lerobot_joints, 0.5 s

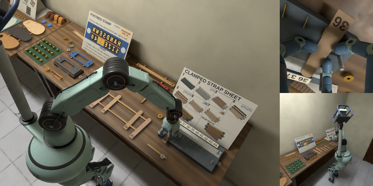R joints 47 42 91 10 41 -144, 356 -407 853, 1 0 -100, 1 100 0, 29, tips 0 -25 134, 19 11 131, -17 11 132. Torso joints 268. Base. Camera -191 -637 1954, 48 39 -79, 63 -77 0
{"j1.pos": 47.0, "j2.pos": 41.7, "j3.pos": 91.3, "j4.pos": 9.8, "j5.pos": 41.4, "j6.pos": -143.6, "grip.pos": 20, "thumb_x.pos": 0.0, "thumb_y.pos": -24.9, "thumb_z.pos": 133.5, "index_x.pos": 18.6, "index_y.pos": 11.2, "index_z.pos": 131.5, "middle_x.pos": -16.9, "middle_y.pos": 11.2, "middle_z.pos": 131.5, "t1.pos": 268.3, "forward.pos": 0.0, "left.pos": 0.0, "turn_left.pos": 0.0}

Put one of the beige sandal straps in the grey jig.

{"j1.pos": 47.0, "j2.pos": 41.7, "j3.pos": 91.2, "j4.pos": 9.8, "j5.pos": 41.4, "j6.pos": -143.6, "grip.pos": 34, "thumb_x.pos": 0.0, "thumb_y.pos": -31.7, "thumb_z.pos": 132.5, "index_x.pos": 27.1, "index_y.pos": 15.5, "index_z.pos": 132.5, "middle_x.pos": -29.7, "middle_y.pos": 17.6, "middle_z.pos": 132.8, "t1.pos": 268.3, "forward.pos": 0.0, "left.pos": 0.0, "turn_left.pos": 0.0}
